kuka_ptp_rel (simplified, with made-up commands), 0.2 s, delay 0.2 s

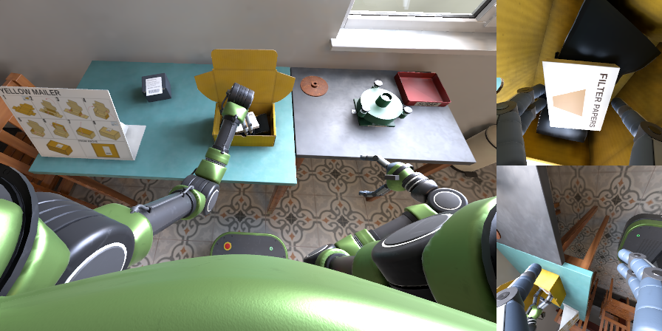R joints 60 -6 122 67 -93 137, 389 -409 897, 37 39 -84, -90 -7 -42, 113, tips 0 -66 145, 12 65 146, -12 65 147. L joints -19 24 86 -20 -75 -137, 650 50 847, 4 -13 -99, 93 37 -1, 97, tips 0 57 146, 12 -58 147, -12 -57 147. Torso joints 576. Base. Camera 94 2 1560, 43 2 -90, 5 -100 0

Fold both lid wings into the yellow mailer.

R: PTP_REL {A1 -2.37, A2 1.42, A3 -0.04, A4 -1.35, A5 1.15, A6 -9.09}
R: GRIP(102.7)
R: SET_thumb({thumb_x 0.0, thumb_y 8.4, thumb_z 0.6})
R: SET_index({index_x 0.0, index_y -8.6, index_z 0.1})
R: SET_middle({middle_x 0.0, middle_y -8.9, middle_z 0.1})
L: PTP_REL {A1 0.03, A2 1.46, A3 3.43, A4 0.40, A5 -4.59, A6 -1.73}
L: GRIP(90.5)
L: SET_thumb({thumb_x 0.0, thumb_y -8.8, thumb_z 0.0})
L: SET_index({index_x 0.0, index_y 7.8, index_z 0.1})
L: SET_middle({middle_x 0.0, middle_y 8.9, middle_z 0.1})
